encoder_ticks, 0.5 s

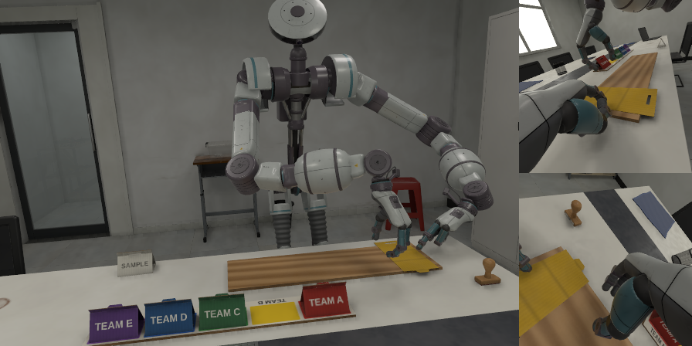R joints 56 14 -67 92 31 -90 45, 615 101 99, -27 -18 -94, 91 26 -31, 58, tips 21 19 153, 30 97 155, 5 97 155. L joints 25 59 -42 86 121 -49 -66, 520 333 13, -15 -39 -91, -59 77 -24, 0, tips 44 -96 117, 40 -136 149, 7 -50 80. Torso joints 556. Base. Camera 1549 -427 564, -97 15 -21, 16 99 -6
2690,2209,1289,3090,2397,1027,2563,58,21,19,153,30,97,155,5,97,155,2334,2722,1572,3024,3430,1488,1299,0,44,-96,117,40,-136,149,7,-50,80,556,0,0,2048

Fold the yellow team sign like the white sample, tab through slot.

2713,2082,1267,2966,2389,1029,2546,58,21,19,153,30,97,155,5,97,155,2334,2722,1572,3025,3430,1489,1300,0,44,-96,117,40,-136,149,7,-50,80,556,0,0,2048
